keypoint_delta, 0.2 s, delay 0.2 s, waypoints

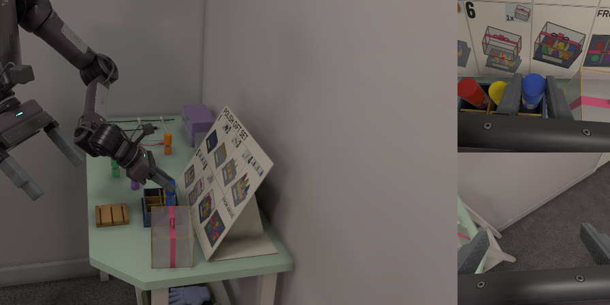R -256 373 693, 66 73 -16, -24 0 -97, 110. L -121 626 1141, 75 64 16, 21 0 -98, 27. Base. Camera 741, 2 42 91, 100 -6 0

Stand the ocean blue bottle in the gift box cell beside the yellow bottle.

R500500500501500501501500501 L500526501500500507500500497 B500500500
